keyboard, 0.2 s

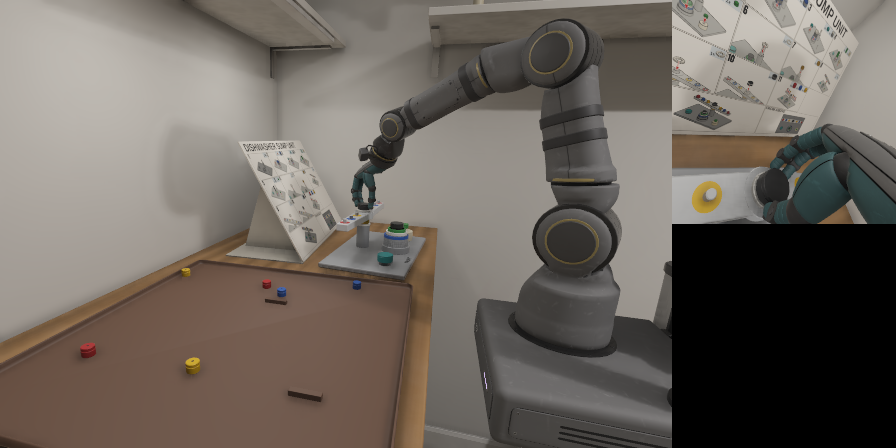R 72 160 901, -1 100 0, -43 -1 90, 27, tips 6 18 104, 22 56 105, 5 58 105. Base. Camera 283, 1 23 97, 100 -3 0

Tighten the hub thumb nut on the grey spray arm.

> z4 thumb 0 -2 0 index 0 2 0 middle 0 2 0
